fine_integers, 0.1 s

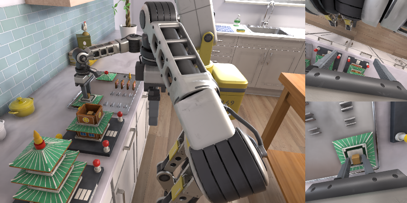R 548 -208 968, 0 0 -100, 13 99 0, 34. L 200 259 1233, 0 0 -100, 0 100 0, 110. Base. Camera 206 669 1516, -1 -84 -55, -100 -2 4
54760,-20810,96828,-1990,-31337,5,3407,19987,25901,123270,-26,31390,-26,11000,0,0,0

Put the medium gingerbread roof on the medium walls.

54764,-20842,96322,-1991,-31357,10,3407,19971,25913,123271,-28,31388,-28,11000,5,2,1
